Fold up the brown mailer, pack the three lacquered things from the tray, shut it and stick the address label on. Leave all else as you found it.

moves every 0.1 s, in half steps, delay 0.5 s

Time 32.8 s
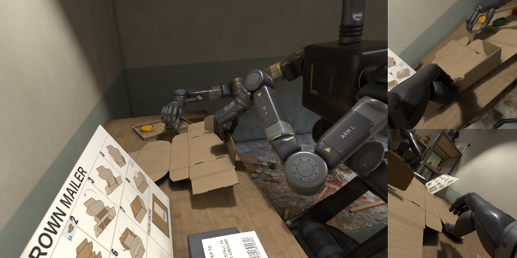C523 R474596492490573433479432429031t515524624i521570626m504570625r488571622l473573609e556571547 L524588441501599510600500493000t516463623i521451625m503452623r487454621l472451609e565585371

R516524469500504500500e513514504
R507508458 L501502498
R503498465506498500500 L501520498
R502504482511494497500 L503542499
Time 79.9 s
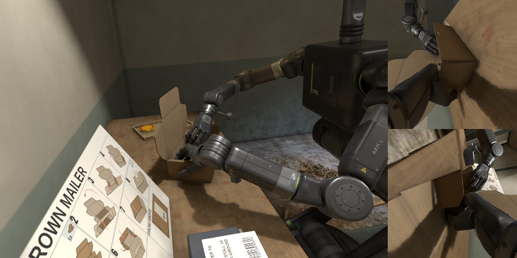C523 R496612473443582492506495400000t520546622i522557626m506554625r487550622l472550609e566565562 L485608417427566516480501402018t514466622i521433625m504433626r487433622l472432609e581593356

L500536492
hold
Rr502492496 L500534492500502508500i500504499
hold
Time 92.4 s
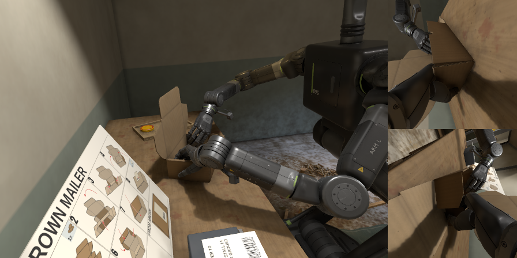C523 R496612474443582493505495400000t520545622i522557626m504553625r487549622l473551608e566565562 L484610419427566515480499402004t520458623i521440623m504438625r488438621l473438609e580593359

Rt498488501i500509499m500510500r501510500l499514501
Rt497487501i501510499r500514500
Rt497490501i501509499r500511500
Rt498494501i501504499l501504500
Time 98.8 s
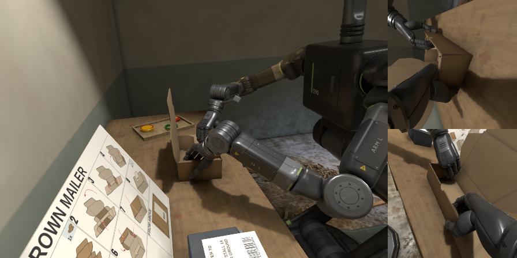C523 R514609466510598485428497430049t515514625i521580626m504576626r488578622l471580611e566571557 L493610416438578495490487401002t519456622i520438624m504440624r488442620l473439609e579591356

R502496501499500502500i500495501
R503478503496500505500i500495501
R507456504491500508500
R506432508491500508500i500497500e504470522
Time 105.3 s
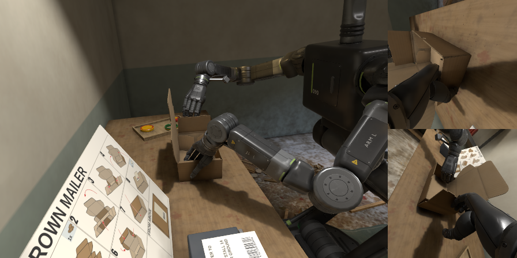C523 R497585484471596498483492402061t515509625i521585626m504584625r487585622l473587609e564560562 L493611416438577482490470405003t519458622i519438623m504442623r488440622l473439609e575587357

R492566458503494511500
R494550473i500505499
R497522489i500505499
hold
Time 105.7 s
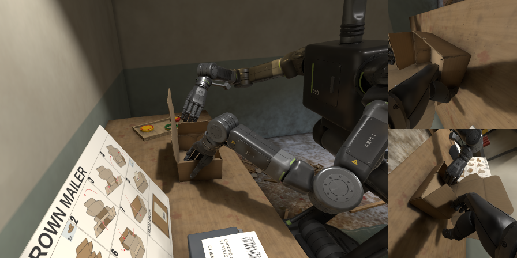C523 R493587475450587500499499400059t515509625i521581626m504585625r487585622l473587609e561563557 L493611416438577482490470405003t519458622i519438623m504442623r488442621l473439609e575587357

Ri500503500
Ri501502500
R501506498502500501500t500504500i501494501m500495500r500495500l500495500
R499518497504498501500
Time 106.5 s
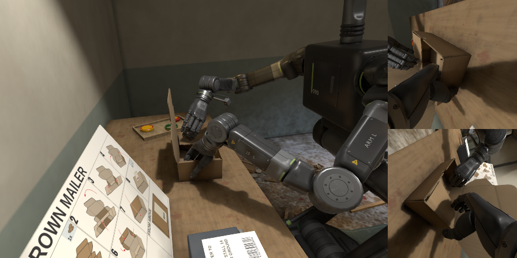C523 R492596469446584499501500400060t515510625i521586625m504584625r487584622l473585609e560568554 L493611416438577482490470405003t519457622i519438623m504441623r488443620l473439609e575587357

R499526497510500501500t500503500i500499500m500496500r500494500l500495500
R500524500510500501500t500504499i500500499m500503499
R500522500508500500500t501505498m500505499
R497514501506500500500t501509498i500492499m500497499r500496500l500496500
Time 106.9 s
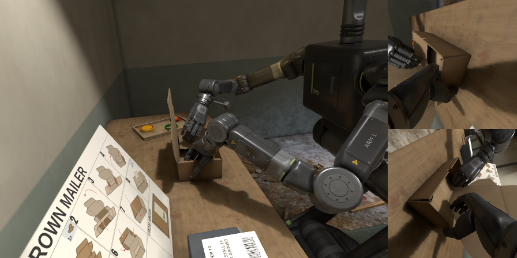C523 R492602469445584502503504400046t515516625i521577626m504577625r487577622l473579609e560569553 L493611416438577482490470405003t519457622i519438623m504441623r488443620l473439609e575587357

R497506503504500499500t501509499m500495500l500495500
R496502505504500499500t501509499i500493500m500495500
R496502507504500499500t501509499
R496502505504500501500t501509499i500493499m500498500r500498500l500498500
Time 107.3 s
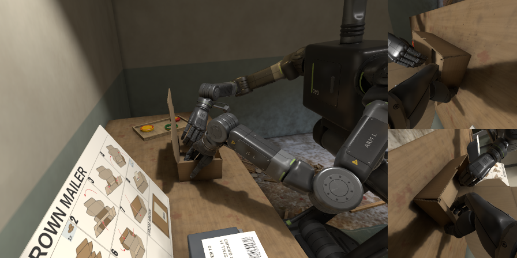C523 R491606469445583506503509400039t515520624i521574625m504574625r487571622l473573609e560571551 L493611416438577482490470405003t519457622i519438623m504441623r488443620l473439609e575587357

R497502503t500509498i500491498m500497500r500497500l500497500
Rt500510498i500491498m500496500r500497500l500497500
Rt500511497i500491498m500496499r500497500l500497500
R500500500t501512497i500491498m500497499
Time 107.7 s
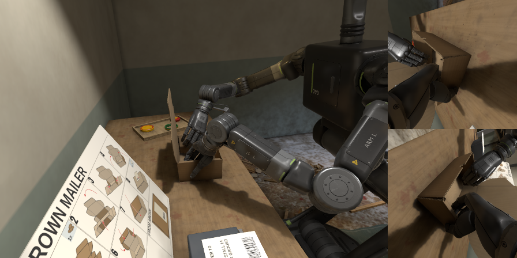C523 R491608470445583509503513401029t515526624i521570625m504569625r487567622l473569609e559570551 L493611416438577482490470405003t519457622i519438623m504441623r488443620l473439609e575587357

R500500500494500498500t501513497i500490498m500497500r500498500l500498500
R499502504484500499500t501514496i499489497m500497499
R500502508473500498500t501516495i499487496m500496499r500498500l500498500
R499502510470500497500t502517495i499486496m500496499
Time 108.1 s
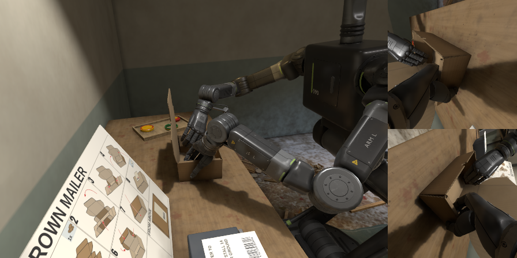C523 R491608471445583510503514401021t516530623i521566625m504565624r487563622l473565609e559570551 L493611416438577482490470405003t519457622i519438623m504441623r488443620l473439609e575587357

R497502510470500497500m500494498
R497502510469500499500t503517495i500485496m500493498r501495498l500499500 Lt496474486i502517494m500501500r500501500
R497502510469500499500t504518494i500484495m500491497r501493497
R497502510469502499500t504519494l500499500
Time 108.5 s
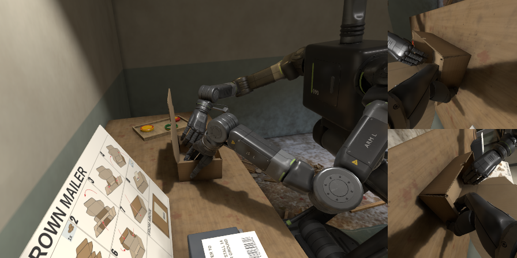C523 R491608471445584501503503400018t515532623i521566625m504564624r487561622l473563609e562571554 L493611416438577482490470405003t518457622i519438623m504441623r488443620l473439609e575587357

R498502508482502505500t505520493i499484495m501490496e521506515 Li499517494r500498501
R496506505502504515500t506521493l500497499
R497508503515506526500
R497508503522506530500t506522492i499483494m500489495
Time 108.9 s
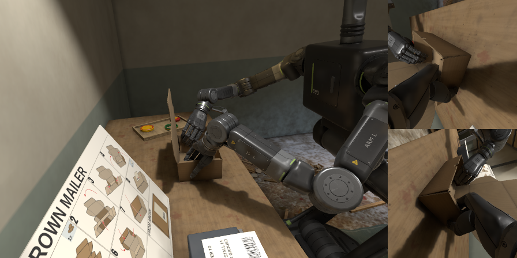C523 R491608472447583483504482402016t514533623i521565625m504564625r488563623l473562609e568574558 L493610416438577482491470405003t518457622i521438624m504441624r488444620l473439609e575588357

R497512503523506528500t506523491
R495514503525506529500t505524490i499481493 Li501518492
R494516505519506525500
R494522506514504515500t504527489i499480493m501490495
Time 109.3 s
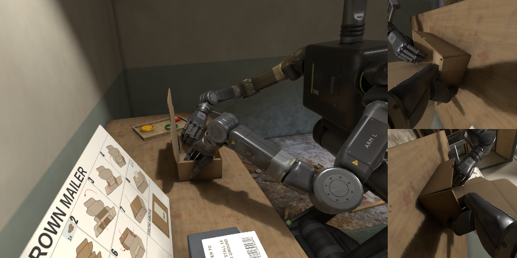C523 R491608472439577481504480402016t514534623i521564625m505564625r488563622l472561609e570574560 L494611416438577482491470405003t517457622i520437624m504441624r488442621l473439609e575588357

R491526508508504507500t504528488r500497499
R491532510508502502500t504529487i499479492m500490495
R491538510506502502500t503532485i499480493m500492497r500497499
R491544510508502500500
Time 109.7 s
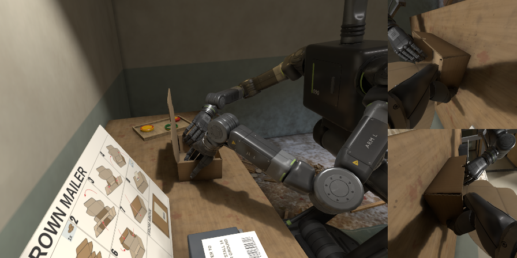C523 R491608472426567492504493400015t516533623i521564625m504562625r488560621l473560609e572577559 L494611416438577482491470405003t517457622i520437624m504440624r488442621l473439609e575588357

R491544510
R491544510
Lt498475486i500518493m500503499
hold
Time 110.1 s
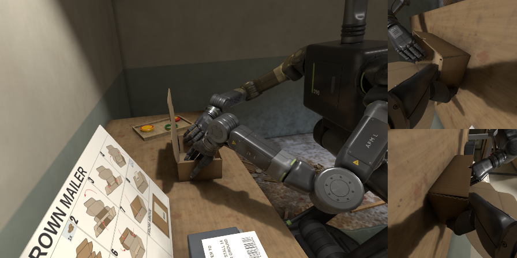C523 R491608472421561495504497400015t515533623i522565625m504562624r488559621l473560609e573578559 L494611416438576482491470405003t517457622i521437623m504440624r488442621l473439609e575588357

hold
hold
hold
R494534506512502483500t504524490i499484495m500493498
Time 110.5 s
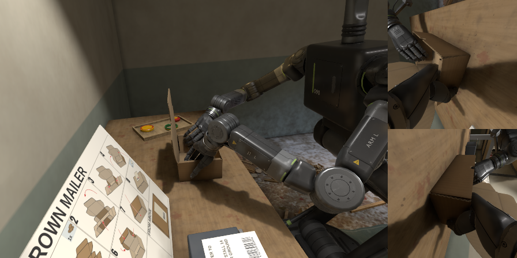C523 R490608472420560495504497400016t514533623i521565625m504562624r487559621l473560609e573579558 L494611416438576482491470405003t517457622i521437623m504440624r488442621l473439609e575588358

R494528505518502470500t501509498i500495499m500498500r500499500
R492520504522504465500t500499500i501500500m500501500r500501500l500501500
R493512502520504464500i501501500
R496500501519502466500l500501500 Lt499476487
R496492501516502469500
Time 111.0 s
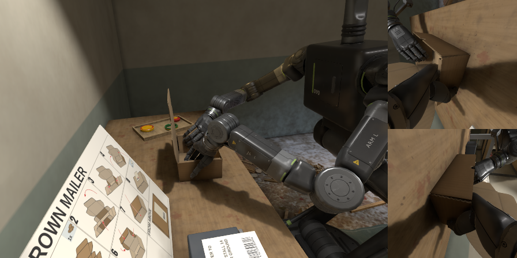C523 R490609472421562496504498400016t513533623i521565625m504563624r487559621l473560609e572579558 L494611416438576482491470405003t518457622i521437623m503440624r488442621l473439609e575588357

R497494501510502480500i500497499
Rt502503500m501500500r500501500l500503501
Rt502508499i499494499m501498500
Rt502515496i499490498m501496499r500499500
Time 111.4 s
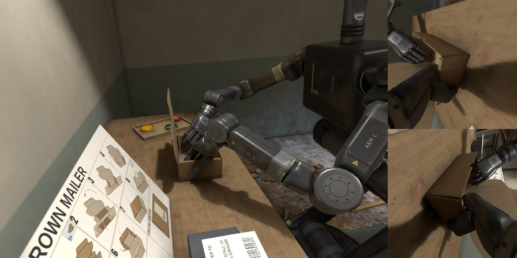C523 R490610471440579507504511401022t513530624i521570626m503565625r487561621l473561609e563574553 L494611416438577482491470405003t518457622i521437623m503441624r488442621l473439609e575588357

Rt503525490i499484495m500492497r501497499
R499500502498500499500t504533485i499479493m500489496r501495498
R501500504488500498500
R501498504476500497500t504531485i500481494m501490496
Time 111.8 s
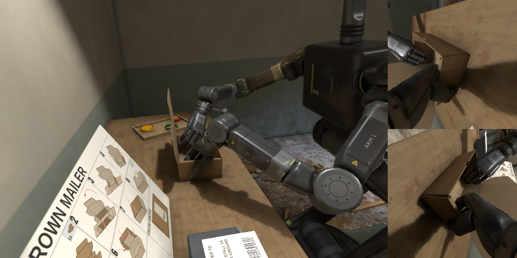C523 R490609471444583509504514401021t514532624i521569626m504566625r487561621l473563609e560572551 L494611416438577482490470405003t518457622i521437623m503441624r488442621l473439609e575588357

R501496503470500497500t504530486m501491497r500496499l500499500
R500496500465500497500i500489497r500495499l500498500
R500496500465500497500m500492497l500497500
R500494500465500497500r501492497l500497499
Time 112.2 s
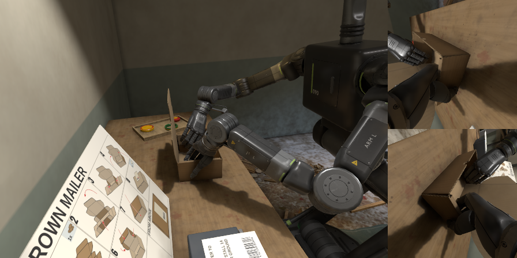C523 R490609473445583505504509400007t514539622i520560623m504561624r488559620l473563609e561572552 L494611416438577482491470405003t518457622i521437623m503441624r488442621l473439609e575588357

R497494501465500499500r501491496
R497494503466502500500i500491496l501495499
R497494503477502499500
Ri500492497
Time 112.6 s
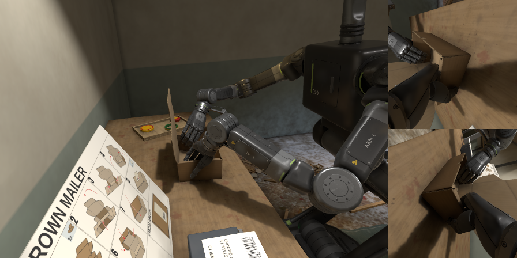C523 R490609473447584486504486401004t514540622i521558624m504560624r487561622l473564610e567575556 L493611416438577482491470405003t518457622i521437623m503441624r488442621l473439609e575588357

Rl500492498
hold
Rl499492498
R499494497501506509500i499493497l499493499
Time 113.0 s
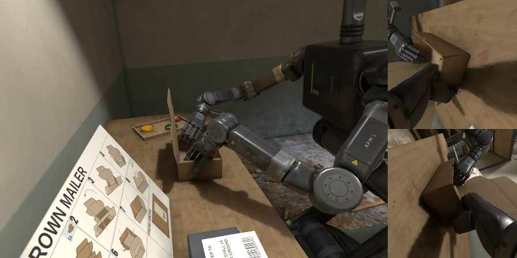C523 R490609473449581471505469405004t513540622i521557624m504560624r488563622l473568610e571578557 L493611416438577482491470405003t518457622i521437623m503441624r488442621l473439609e575588357

R499496497510506520500
R499498496518508529500t506526487
R499500496521508532500i500492497r501488495l500493499
R500500494523506532500m500491496l501493499
R500504494524506531500
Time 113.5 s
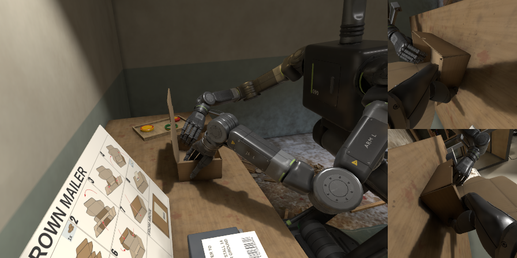C523 R490609473449581472505470405004t513540622i521557624m504560624r488563622l473568610e571578558 L493611416438577482491470405003t518457622i521437623m503441624r488442621l473439609e575588357

R499506496519506525500
R501510498510504516500t503526487
R500516500505502510500
R500522500r500492497
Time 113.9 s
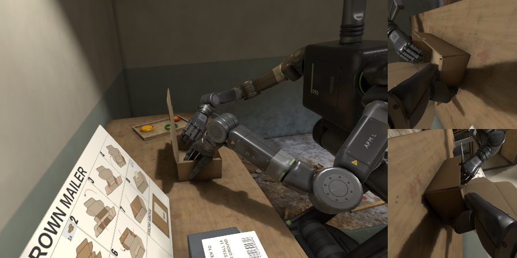C523 R489609473432572487506488401004t514540622i521558624m504560624r488562621l473564609e572577559 L493611416438577482491470405003t518457622i521437623m503441624r488442621l473439609e575588357

R500528500504500508500
R500534500504500508500
R500536500504500508500t505529485i499487495m501494497r500497499l499499500
hold
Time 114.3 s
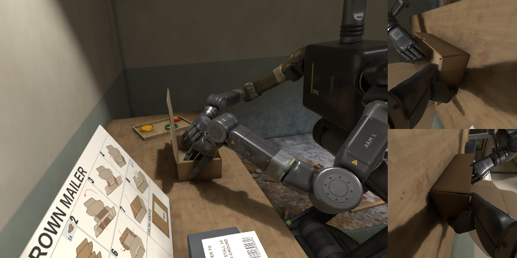C523 R489609473424565495504497400004t515540622i522558624m504560624r488560621l473561609e573580558 L493611416438577482491470405003t518457622i521437623m503441624r488442621l473439609e575588357

Rl500499500
Rl500498500
hold
hold
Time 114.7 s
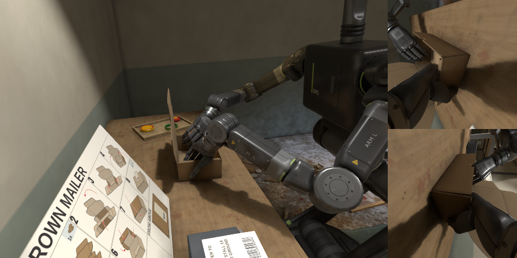C523 R489610473424565496504499400004t514540622i522558624m504559624r487560621l473561609e572580557 L493611416438576482491470405003t518457622i521437623m503441624r488442621l473439609e575588357

hold
R498534499e526540485
Re535556475
Re538562472
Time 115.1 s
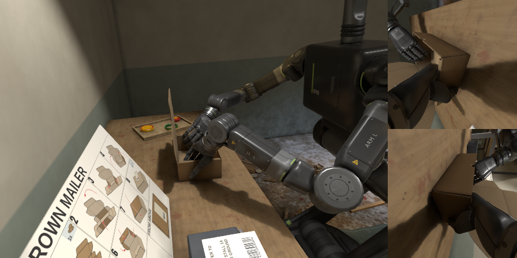C523 R489610473424564497504499400004t514540622i522558624m505559624r487560621l472560609e572580557 L493611416438576482491470405003t518457622i521437623m503441624r488442621l473439609e575588357

Re537558470
Re534552473
hold
hold
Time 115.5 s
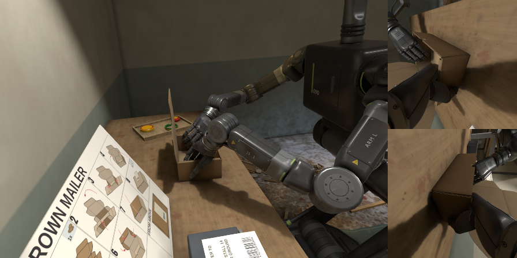C523 R489610473424564496504499400004t514540622i522558624m505559624r487560621l472560609e574584555 L493611416438576482491470405003t518457622i521437623m503441624r488442621l473439609e575588357

hold
R499534502
R499534504502500507500 L502514501 B500500502
R499534510 L500514506497504495500 B500500504
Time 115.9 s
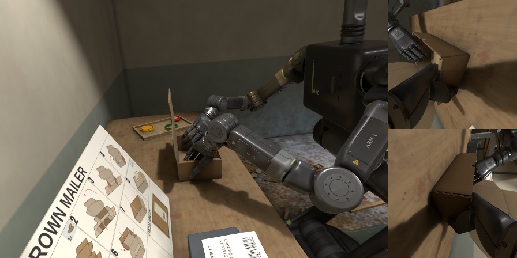C523 R489610473424564497504499400004t514540622i522558624m505560624r487560621l472560609e577591550 L493611416438576482491470405003t518457622i521437623m503441624r488442621l473439609e575588357

R502534515501502509500 L499514510 B500500507
R502534520502504507500 L497514516499506497500 B500500509
R503534524502504507500 L496514520499506497500 B500500511
R504534528502504507500 L497514524499508497500 B500500513
R504534533502506507500 L495514530497508497500 B500500516
R505534537502506507500 L494514534497508497500 B500500518
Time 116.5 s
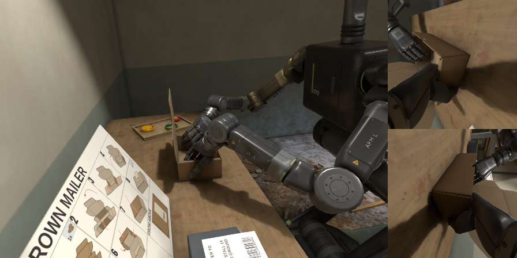C523 R489610473423564497504499400004t514540622i522558624m505560624r487560621l472560609e577591551 L493611416438577482491470405003t518457622i521437623m503441624r488442621l473439609e575588358

R506534540502506507500 L493514536499510496500 B500500519
R508534542502508507500 L492514537499510496500t500475487 B500500520
R507534544502508507500 L492514539499510497500 B500500521
R508534547502508507500 L493514542497510497500 B500500522
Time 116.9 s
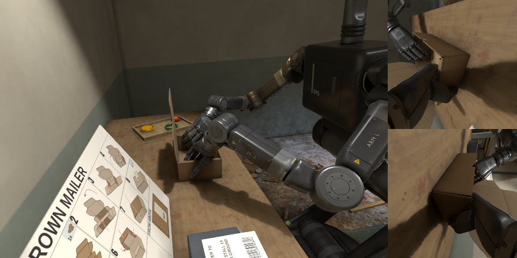C523 R489610473423564497503499400004t514540622i522558624m505560624r487560621l472560609e576590552 L494611416438576482491470405003t518457622i521437623m503441624r488442621l473439609e576587359

R508534547502508507500 L493514544497512497500 B500500522
R508534549502510507500e549504524 L493514544499512497500 B500500523
R508534549502510507500 L493514544499512497500 B500500523
R508534549502508507500 L491514543499510497500 B500500523
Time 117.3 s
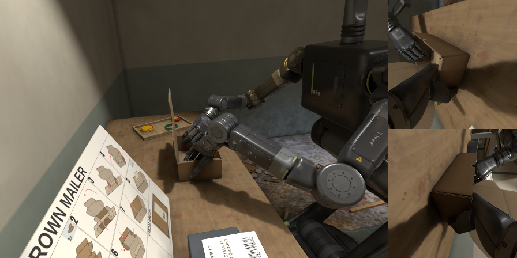C523 R489610473423564497503499400004t514540622i522558624m505560624r487560621l472560609e574588554 L493611416438577482491470405003t518457622i521437623m503441624r488442621l473439609e578586361

R508534549502508507500 L491514543499510497500 B500500523
R508534547502508507500 L491514541499510497500 B500500522
R507534544502508507500 L492514539499510496500 B500500521
R508534542502508507500 L492514537499510496500 B500500520
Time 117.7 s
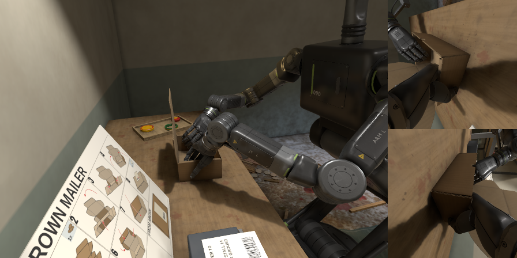C523 R489610473423564497503499400004t514540622i522558624m505560624r487560621l472560609e573586556 L494611416438576482491470405003t518457622i521437623m503441624r488442621l473439609e580585363

R506534540502508507500 L494514534499510497500 B500500518
R506534535502506507500 L495514530499510497500 B500500516
R505534531502506507500 L496514526499508497500 B500500514
R504534528502504507500 L495514522499506497500 B500500512
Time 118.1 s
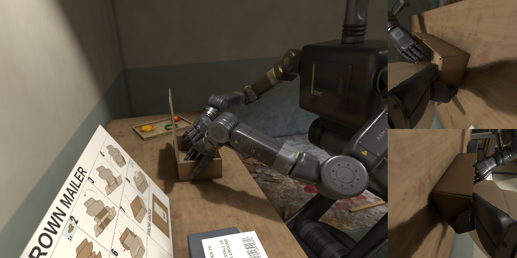C523 R489610473423564496504499400004t514540622i522558624m505560624r487560621l472560609e571582558 L494611416438576481491470405003t519457622i521437623m503441624r488442621l473439609e582584366

R503534524502504507500 L497514518499506497500 B500500510
R502534520 L498514514 B500500508
R502534515502502507500 L499514510 B500500506
Lt499476488i499519493m501503498 B500500504
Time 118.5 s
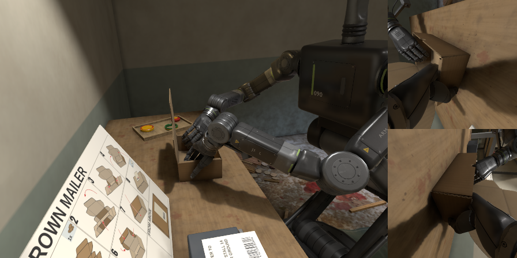C523 R489610473423564497504499400004t514540622i522558624m505560624r487560621l472560609e569579560 L494611416438577482490470405003t519457622i521437623m503441624r488442621l473439609e583583367

L500514500
L501514498499502497500
Lt500475487i501519493m500504499r500503499l500501500
hold
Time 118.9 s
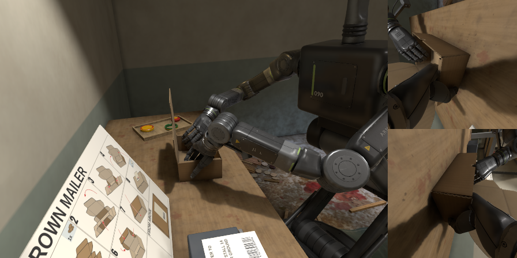C523 R489610473423564497504499400004t514540622i522558624m505560624r487560621l472560609e568577561 L494611416438576482491470405003t519457622i521437623m503441624r488442621l473439609e584582368

hold
R496500499500500500500t503518492i499492497m500496498r500498499l500499500 L497500497512500502500t501474487r500499500
Rt501503499i500499500m500499500r500499500l500499500 L497500495525500501500
R497500497t500499500i500501500m500501500r500501500l500501500 L498500493531500501500
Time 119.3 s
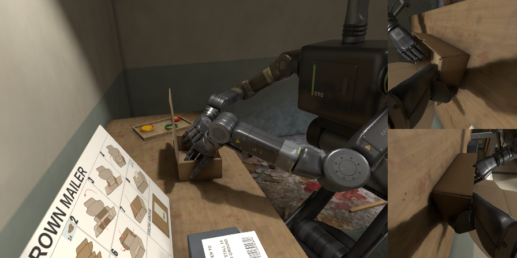C523 R489610473423564497504499400004t514540622i522558624m505560624r487560621l472560609e568577560 L494611416438576482491470405003t518457622i519438623m504441624r488443621l473440609e584582368

R503498497t500499500i500501500m500501500r500502500l500502500 L502500494529500503500t500475487i501520492m501505498r500502500
R505488497t500499500i500502500m500502500l500503500 L503500497518500502500
R504474499500500500500t500501500i500500499m500501500r500501500l500501500
R507448504500504487500t500496500i500504500m500505500r500505500l500505500
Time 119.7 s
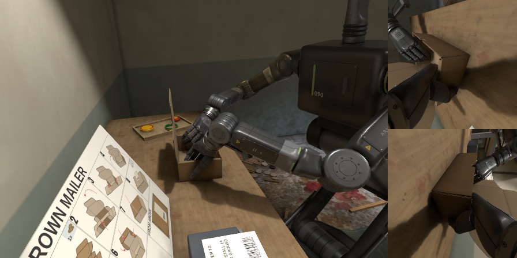C523 R489609473425566497503500400005t514540622i522559624m505560624r487561621l473560610e567576561 L494611416438577486491475404003t518457622i519437624m504441624r488444620l473440609e585584367

R514424509500510475500t500485501i500512501m500511500r500510500l500512500
R518428510497518463500t501480501i499519501m500515500r500511500l500514500
R519448514494528458500t501479501i499520501m500517501r501513501l499518499 Lm500507497r500502499l500501500
R515468517490538465500t501481501i499519501m500518501r501515501l500518499
